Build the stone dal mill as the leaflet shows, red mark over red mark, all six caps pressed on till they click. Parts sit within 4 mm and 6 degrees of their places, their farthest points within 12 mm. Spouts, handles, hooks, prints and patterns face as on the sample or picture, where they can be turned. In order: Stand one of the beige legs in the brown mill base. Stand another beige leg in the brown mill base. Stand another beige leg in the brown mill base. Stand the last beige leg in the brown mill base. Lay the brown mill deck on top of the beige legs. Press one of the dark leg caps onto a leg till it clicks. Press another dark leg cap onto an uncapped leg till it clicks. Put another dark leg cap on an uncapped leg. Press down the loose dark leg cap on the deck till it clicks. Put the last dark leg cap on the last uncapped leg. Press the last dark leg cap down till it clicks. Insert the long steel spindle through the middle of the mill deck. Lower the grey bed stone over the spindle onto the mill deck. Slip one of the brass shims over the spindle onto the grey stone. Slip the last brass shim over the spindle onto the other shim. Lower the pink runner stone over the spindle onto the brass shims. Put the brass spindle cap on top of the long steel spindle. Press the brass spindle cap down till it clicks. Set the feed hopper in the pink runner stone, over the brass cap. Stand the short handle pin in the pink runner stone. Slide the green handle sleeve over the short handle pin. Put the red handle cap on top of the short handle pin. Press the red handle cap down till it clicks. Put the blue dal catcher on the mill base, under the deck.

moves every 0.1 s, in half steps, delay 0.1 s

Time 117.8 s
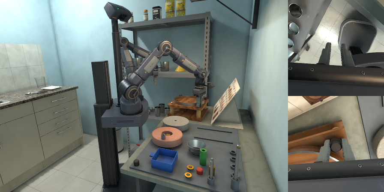C514 R597596535500600500433500426025e533493522 L526573642500600500505500400021e457477639

hold
R499490498
R499484498
R499482498
R497488499
R497500499
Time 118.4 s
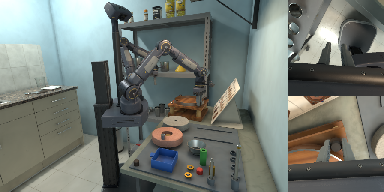C514 R597593535500600500433500426025e532492522 L526573642500600500505500400021e457477639

R497512499
R499518498
R499514498
R499508498
hold
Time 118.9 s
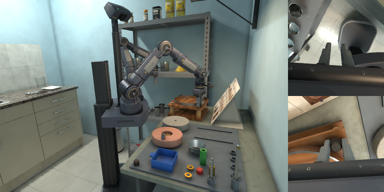C514 R597596535500600500433500426025e533493522 L526573642500600500505500400021e457477639

hold
hold
R499498498500500500510
R499498498500500500508
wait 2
R497500499
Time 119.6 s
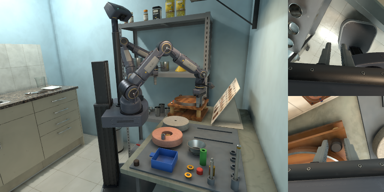C514 R597596535500600500433500426035e533493522 L526573642500600500505500400021e457477639

hold
R497496499
R497490499
R499482498
R499472498e488490503
R496470498
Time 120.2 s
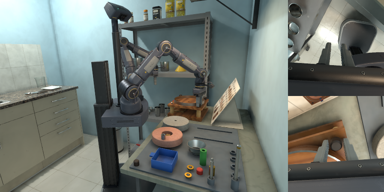C514 R597594535500600500433500426033e533492522 L526573642500600500505500400021e457477639

R494478499
R493488497
R496494498
hold
R499498498500500500467
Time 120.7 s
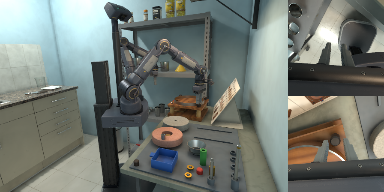C514 R596590535500600500433500426033e530490522 L526573642500600500505500400021e457477639

hold
hold
hold
hold
hold
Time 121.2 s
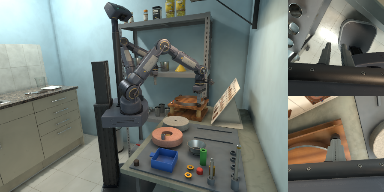C514 R596590535500600500433500426000e531490522 L526573642500600500505500400021e457477639

hold
R497502499
R497504499
R499506498
R499506498
R499512498
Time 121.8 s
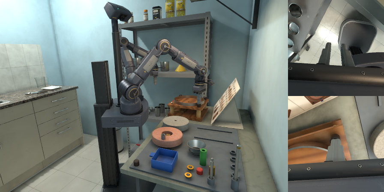C514 R596591535500600500433500426000e531490523 L526573642500600500505500400021e457477639

R497518499
R497528499
R497538499
R496538498
hold
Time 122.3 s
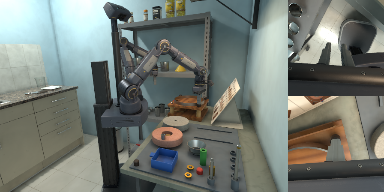C514 R597591535501600500433501426000e532491523 L526573642500600500505500400021e457476639

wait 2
R497528499
R497518499
R497508499
R496498498
R496488498
